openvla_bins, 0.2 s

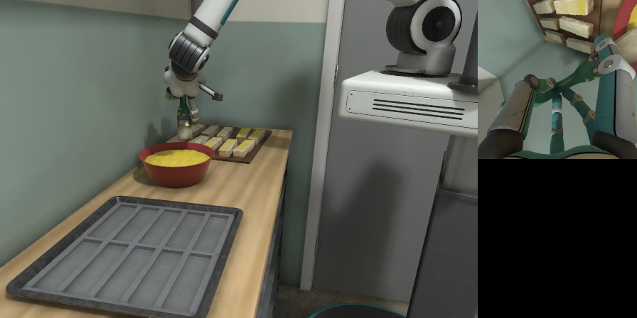R -161 -193 985, -22 14 96, -97 6 -23, 18, tips 0 -17 147, 89 -29 145, 10 13 147, -11 14 147, -96 -31 142. Base. Camera 1205, 2 -94 -34

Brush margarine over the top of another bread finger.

119 138 102 128 118 124 5 128 128 128 128 128 128 128 128 128 128 128 128 128 128 128 128 128 128
